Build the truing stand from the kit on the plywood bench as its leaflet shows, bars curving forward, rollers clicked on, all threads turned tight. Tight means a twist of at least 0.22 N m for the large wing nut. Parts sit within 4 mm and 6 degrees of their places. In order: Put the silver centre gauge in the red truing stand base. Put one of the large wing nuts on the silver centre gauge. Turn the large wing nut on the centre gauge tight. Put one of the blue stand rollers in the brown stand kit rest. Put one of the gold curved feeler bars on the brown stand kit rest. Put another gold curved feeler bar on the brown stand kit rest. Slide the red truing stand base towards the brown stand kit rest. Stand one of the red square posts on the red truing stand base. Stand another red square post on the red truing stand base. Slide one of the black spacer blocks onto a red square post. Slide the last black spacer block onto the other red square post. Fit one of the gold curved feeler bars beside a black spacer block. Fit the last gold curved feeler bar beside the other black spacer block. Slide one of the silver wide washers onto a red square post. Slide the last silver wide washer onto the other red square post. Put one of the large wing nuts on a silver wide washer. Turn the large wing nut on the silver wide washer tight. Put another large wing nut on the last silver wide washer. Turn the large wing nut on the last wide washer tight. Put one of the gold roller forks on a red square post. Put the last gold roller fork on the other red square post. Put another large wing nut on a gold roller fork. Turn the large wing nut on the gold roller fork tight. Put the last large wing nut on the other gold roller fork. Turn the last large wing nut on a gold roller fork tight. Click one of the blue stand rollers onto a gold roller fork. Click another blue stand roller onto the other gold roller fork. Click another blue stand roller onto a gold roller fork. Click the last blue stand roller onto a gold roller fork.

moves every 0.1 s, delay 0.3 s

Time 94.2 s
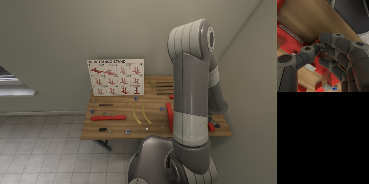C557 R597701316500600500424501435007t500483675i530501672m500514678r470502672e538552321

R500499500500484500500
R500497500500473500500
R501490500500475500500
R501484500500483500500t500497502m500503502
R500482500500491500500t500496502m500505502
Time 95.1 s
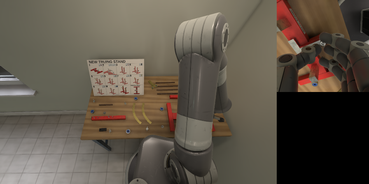C557 R598695316500600501454501411005t500484675i530501672m500513678r470502672e540545313

hold
hold
hold
hold
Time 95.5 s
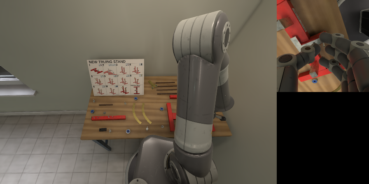C557 R597692316500600501454501411008t500483676i530501672m500515678r470502672e538544311

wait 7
R501501499499477500500
R501503499499454501500
R502503499500446501500
R502503500500446500500
R500503500500446500500
R500503501500445500500
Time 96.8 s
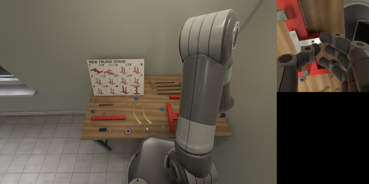C557 R598692316500600499487499401008t500483676i530501672m500515678r470502672e543542309

R501503501500445500500
R501503500500446500500
R500502501501446500500
R500503501501446501500
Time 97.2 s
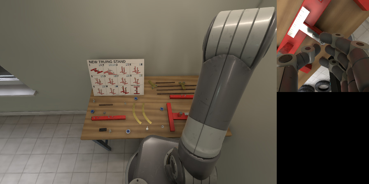C557 R598694316500600499565499424008t500483676i530501672m500515678r470502672e553538303

R500503500500446501500
R500503501500446500500
R499503501500446500500
R500504500500450500500
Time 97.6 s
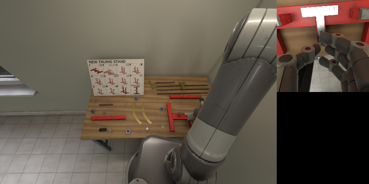C557 R598695317500600500600500497008t500483676i530501672m500515678r470502672e562536298

R500507500500469500500
R500511500
R500509500500499500500
R500505500500504500500
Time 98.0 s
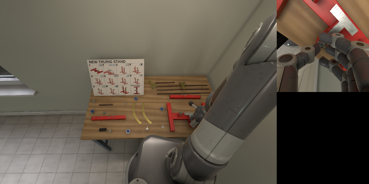C557 R598697317501600500571499570008t500483676i530501672m500515678r470502672e569536295

R500503500500520500500
R500502500500534500500t500500499
R500501501501530500500t500501499
R501501501501518500500
